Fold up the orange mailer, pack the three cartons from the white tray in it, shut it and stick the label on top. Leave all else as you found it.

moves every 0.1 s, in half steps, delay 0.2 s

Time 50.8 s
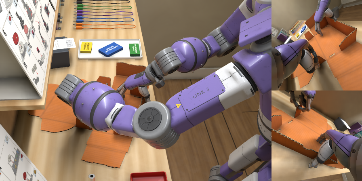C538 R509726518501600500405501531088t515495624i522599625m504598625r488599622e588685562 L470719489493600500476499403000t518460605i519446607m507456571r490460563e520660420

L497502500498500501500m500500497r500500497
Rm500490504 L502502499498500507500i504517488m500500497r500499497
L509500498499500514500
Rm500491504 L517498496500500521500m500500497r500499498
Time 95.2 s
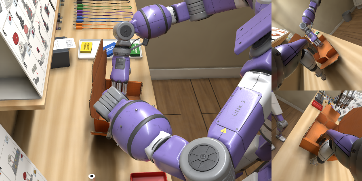C538 R499725533503600507487507401066t515506625i521586625m504587625r488587621e564659577 L492696462483596523489522403086t516511623i521411625m504410625r487411622e543645374

L489556460526498496500t500492499m500505500
L494554481519500497500t500490500
Ri501502500 L496540490513500497500t500490500
L496524495t500491501i500507500m500504500
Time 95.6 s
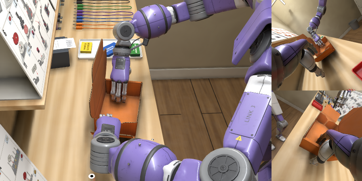C538 R499725533503600507487507401066t515506625i521586625m504587625r488587621e564660577 L490704447486589544490543410074t515502625i521414625m504413625r487414622e551648371

Lt500499500i500501500m500501500
Lt500499500i500501500m500501500
Rm499510504 Li500497500m500498500
Li500498500m500499500
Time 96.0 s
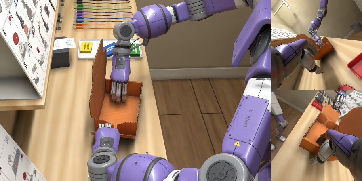C538 R499725533503600507487507401066t515506625i521587625m504587625r488587621e564659577 L490709446487586549491548413059t515491625i521418625m504416625r487414622e551653373

Ri500501500
L497504505502500499500
L498522523509500498500
L501538544519500497500i500501500m500501500r500501500e497546530
Ri499502500 L505538564527498500500t500498500i500502500
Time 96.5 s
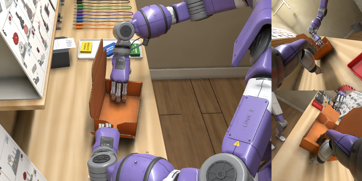C538 R499725533503600507487507401066t515506625i522587625m504587625r488587621e564659577 L490709447487586550491549413062t515492625i521415625m504415625r487414622e551653373

Ri499502500 L506526577532496504500t500492500i500506500m500503500r500503500
L508518583534492505500t501481498i500511499m500506499e529580557
L506512580532490507500t501478497i500513499m500508499r500505500e538582562
L505504567525488507500t502477495i500514498m500509499e538562549
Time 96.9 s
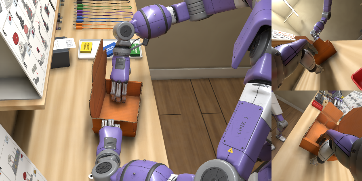C538 R499725533503600507487507401066t515506625i521587625m504587625r488587621e564660578 L491715461486573566492566425054t515487625i521419625m504417625r487416622e552665381

R496502501500500500500 L496504501500500500500t499511501i500494501m500499501
Li500490501m500495501
R496506498i500499500
Rm499503500 L501502502m500496501
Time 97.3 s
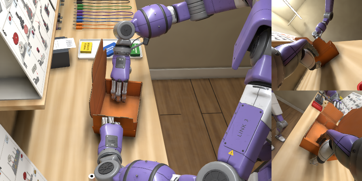C538 R499725533502600505487505401070t515506625i521588625m503594628r488587621e565660578 L491715464484571569492569428034t516474623i521426625m504424625r487420622e554669385

Rm499502500
Rm499501499
Rm499499499 Lm501499500
Rm499497499
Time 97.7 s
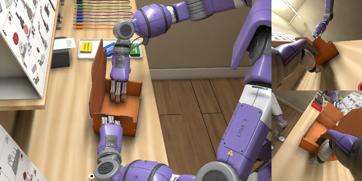C538 R499725533502600506487506401069t515506625i521588625m504593628r488587621e565660578 L491715464484571569492569428052t515486625i521420625m504419626r487420622e554669385

Rm500495498
R498508501503500497500m500494498 L501500502494500500500t500498500i500501500m500501500r500502500
R497510500503498492500 L503494503484500500500t501492499i500504500m500503499
R496516501505496490500m500496500 L503490503477500501500t501484498i500508499m500505499
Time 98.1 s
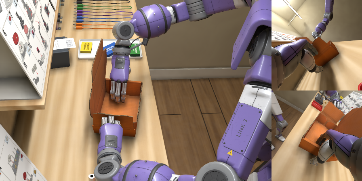C538 R499725533503600507487507401068t515506625i521588625m503590626r488587621e565660578 L491715464484571569492568428052t515486625i521420625m505419626r487420622e554669385

R498530513510496494500 L501490504477500501500t501480497i500511499m500506499
R500540521514498498500 L501494504480500501500t499505500i500498500m499500500
R503542521 L501496504484500500500t499512502
R504542520 L498498504489500499500m500496501
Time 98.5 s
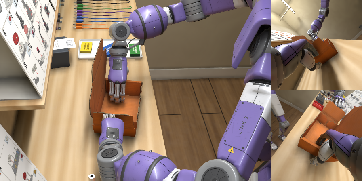C538 R498725533506599509490509401066t515506625i522588625m505588624r488587621e561659575 L492713464483580557492557418027t516469622i521429624m504425625r487422622e552664381

Ri499498501m498497502 Lm500497501
Ri499497501 Lt500502500
Rm498496503
hold
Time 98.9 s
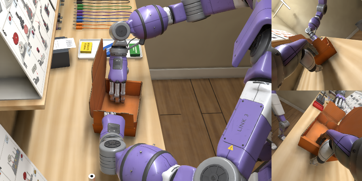C538 R498726533505600507491508401068t515506625i522589625m505589624r488587621e562659575 L492712464483584552492551415047t515484625i521422625m504422626r487422622e551661379

Ri498496501m498495503
Ri498496501
Ri498495501m498495504 L496500511501500502500
R496502501500500500500t500499500i498497501m498496504r500501500 L496502501500500500500
hold
Ri500501500m498498502r500501500 L496500498m501500500
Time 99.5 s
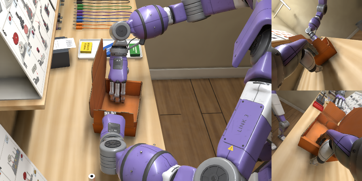C538 R498725533504600506491507401066t515506625i521587626m504587625r488587621e562659575 L492712465482583553491552415048t515484625i521422625m504422626r487422622e551661379

R500506503i501502499m499501500
Ri501502499m500502499 Lm500501499
Rm500503499
R500508503503502497500t500501500i501500500m501502499r500499500
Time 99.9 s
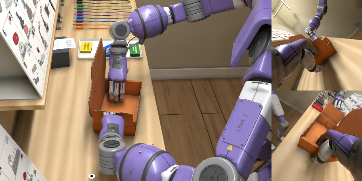C538 R497725533504600506491506401065t515506625i520587626m503585627r488588621e562660575 L492712465483584552491551415047t515484625i521422625m504422626r487422622e551661379

R500510500505504496500
R500514503506504495500 L502500511501498502500
R499524511509502498500m500502501 L503498534502496506500
R502530517510500499500m500503501 L504498550505494509500m500499501
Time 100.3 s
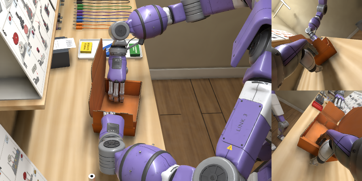C538 R497725533505600507490507401065t515506625i521587625m504585625r488588621e562659575 L492712465482584552491551415047t515484625i521422625m504423625r487422622e551661379

Ri499499500 L503500553505494512500
R502530514m499502502 L502502546506492513500m500498501
L500504540509490513500
R502530511i498496501m498501503 L499506535510490512500
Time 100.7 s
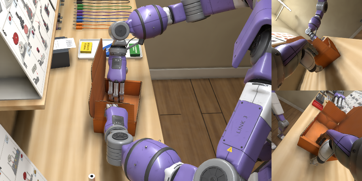C538 R497726534505600508490508401067t515506625i522590625m505588624r488588621e561659574 L493711474474580554491554416047t515484625i521423625m504422625r487422622e552664381

L497508537510490512500i500494502
Ri498496501 L499510538509492511500t500501500i501489502r500499500e514528522
L499512538505494509500i501488502e504522520
Rm499503503 L498510531497496508500t500502500i501490501m500498500r500498500e495508512
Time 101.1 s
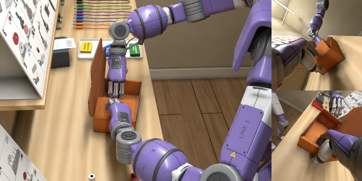C538 R497726534505600507490507401066t515506625i521588625m504586624r488588621e561659574 L493711481463573558492560420045t515484625i520427625m504421626r487422622e556670385

Rm499504503 L497508521487496506500i501493500r500498500
Ri498496500 L493506514481496506500i501497500
L495510510478498506500
L496510511478498506500t501501500i500502500
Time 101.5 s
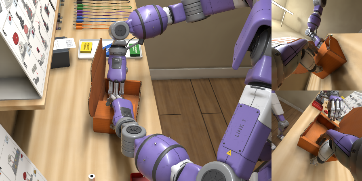C538 R497726534504600507490507401066t515506625i521588626m504586625r488588621e561659574 L493713486457573553491556417054t514486625i521414626m504419626r487420622e555672387

Ri499496500m498505503 L496510511483498504500i500503500
Ri499496500 L494508505487498503500t500501500i500504499
L500504516491502502500i500504499e427432510
Rm498506503 L502504517491502502500i500504499e418422521
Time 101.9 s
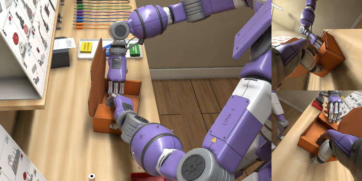C538 R497726534504600507490507401065t515506625i521587625m504586625r488588621e561659574 L492715488453577543491544411055t515487625i521415626m504419626r487419622e544662385

L494516500485498505500m500503500r500503500e423418530
L488524492477496510500t501498500m500501500r500505500
Rm498507504 L486526496472496514500t502485499i500509500m500505499r500505500
Ri500496500 L490528498471496515500t501492499i500505500m500502499
